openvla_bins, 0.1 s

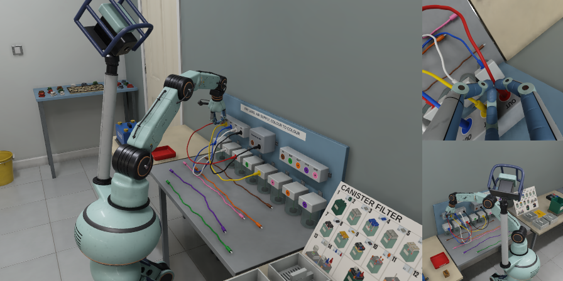R 28 -102 1990, -2 78 62, 60 -49 63, 2, tips 0 -8 144, 9 8 144, -8 2 141. Base. Camera 871, 0 -93 -37

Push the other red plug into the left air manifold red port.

125 127 125 128 128 128 81 128 127 128 131 129 128 128 128 128 128 128 128
